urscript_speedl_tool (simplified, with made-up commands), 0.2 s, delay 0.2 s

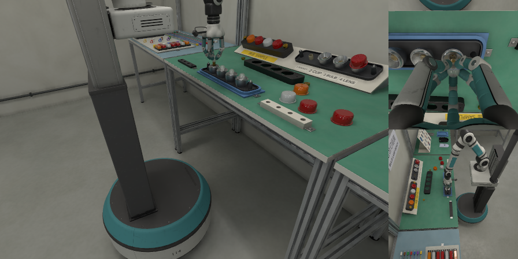R 82 273 1105, 0 100 -1, 46 1 89, 19, tips 0 -17 146, 17 -5 147, 11 15 146, -10 14 146, -17 -6 146. Base. Camera 1167, -3 53 85, 100 6 0

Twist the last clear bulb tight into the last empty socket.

speedl(in_tool([0.000, 0.000, -0.001, 0.00, 0.00, 0.00]), a=5)
rq_move(248)
set_thumb([0.000, 0.000, 0.000])
set_index([0.000, 0.000, 0.000])
set_middle([0.000, 0.000, 0.000])
set_ring([0.000, 0.000, 0.000])
set_little([0.000, 0.000, 0.000])
set_base([0.000, 0.000, 0.00])
